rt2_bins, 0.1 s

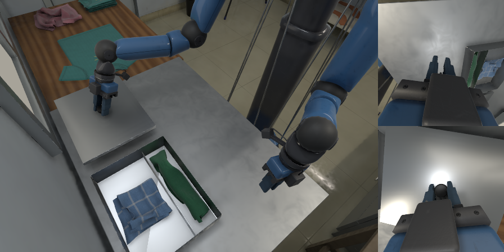R 619 -369 78, 46 8 -89, 17 -99 0, 31. L 458 247 132, 21 -4 -98, 88 -42 20, 18. Base. Camera 787 235 729, -43 -39 -81, -69 72 2

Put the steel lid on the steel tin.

0 130 137 138 128 128 128 198 128 128 128 128 128 128 207 128 128 128
